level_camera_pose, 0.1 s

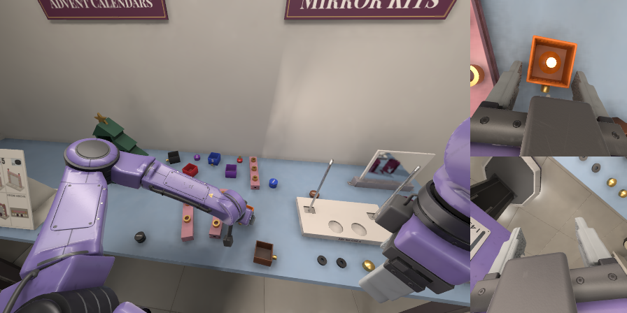R 220 283 94, 0 100 0, 79 0 62, 72. L 28 583 365, 21 88 42, 89 0 -46, 72. Base. Camera 1467, 0 62 78, 100 0 0
R555571273500600500579500562072 L507646341521588542589500454072 B500500500

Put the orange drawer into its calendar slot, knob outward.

hold
